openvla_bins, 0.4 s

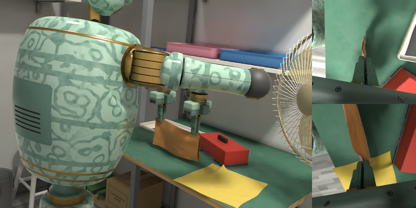R 149 106 1283, -9 97 22, 75 -8 65, 3. L 22 65 1421, -8 97 21, 76 -8 65, 2. Base. Camera 519, 8 -97 -22

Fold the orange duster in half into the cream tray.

128 128 128 128 128 128 12 128 128 128 128 128 128 0 128 128 128
